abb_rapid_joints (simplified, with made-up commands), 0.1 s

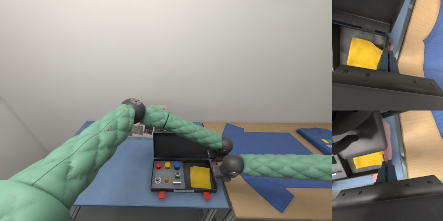R joints 76 65 -113 131 -136 64 -100, 545 -298 119, 26 0 -97, 0 -100 0, 3. L joints 83 -4 -114 88 68 -69 -78, 654 -297 120, 24 0 -97, 0 -100 0, 2. Torso joints 859. Base. Camera 154 -6 837, 83 2 -55, 2 -100 -1
T_ROB_R: MoveAbsJ [76.1,65.0,-113.5,130.8,-136.1,64.5,-100.4], v10, fine, tool0;
T_ROB_R: g_MoveTo 3.4;
T_ROB_L: MoveAbsJ [83.2,-4.5,-113.8,88.2,68.1,-68.6,-78.5], v10, fine, tool0;
T_ROB_L: g_MoveTo 2.4;
Set_torso [858.6];
Set_base [0.0,0.0,0.0];

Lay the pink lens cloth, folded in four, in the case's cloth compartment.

T_ROB_R: MoveAbsJ [75.7,62.6,-114.0,130.4,-137.1,65.1,-97.9], v100, fine, tool0;
T_ROB_R: g_MoveTo 6.0;
T_ROB_L: MoveAbsJ [83.0,-2.8,-114.5,89.9,66.4,-67.7,-77.6], v100, fine, tool0;
T_ROB_L: g_MoveTo 0.0;
Set_torso [859.8];
Set_base [0.0,-0.2,0.0];
